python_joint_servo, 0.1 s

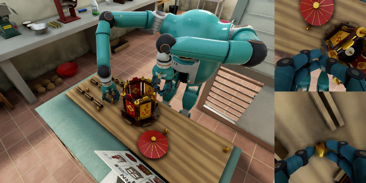R joints 102 64 -121 89 -68 51 70, 482 -316 43, -5 3 -100, -79 61 6, 20, tips 0 -19 145, 12 19 146, -12 19 147. L joints 109 36 -74 82 -79 94 -14, 478 8 278, 1 2 -100, 11 -99 -1, 0, tips 0 5 144, 12 -6 145, -12 -6 145. Torso joints 476. Base. Camera 960 189 776, -60 -39 -70, -52 85 -2
right.servo_j([1.776, 1.110, -2.120, 1.547, -1.181, 0.884, 1.220])
right.gripper.move(0.020)
right.move_thumb(0.000, -0.019, 0.145)
right.move_index(0.012, 0.019, 0.146)
right.move_middle(-0.012, 0.019, 0.147)
left.servo_j([1.900, 0.622, -1.295, 1.433, -1.370, 1.645, -0.241])
left.gripper.move(0.000)
left.move_thumb(0.000, 0.005, 0.144)
left.move_index(0.012, -0.006, 0.145)
left.move_middle(-0.012, -0.006, 0.145)
torso.move(0.476)
base.move(0.000, 0.000, 0.000)

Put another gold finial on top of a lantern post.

right.servo_j([1.774, 1.111, -2.121, 1.551, -1.188, 0.875, 1.225])
right.gripper.move(0.014)
right.move_thumb(0.000, -0.015, 0.145)
right.move_index(0.012, 0.014, 0.146)
right.move_middle(-0.012, 0.014, 0.147)
left.servo_j([1.847, 0.678, -1.349, 1.484, -1.419, 1.582, -0.297])
left.gripper.move(0.026)
left.move_thumb(0.000, 0.023, 0.145)
left.move_index(0.012, -0.022, 0.147)
left.move_middle(-0.012, -0.022, 0.146)
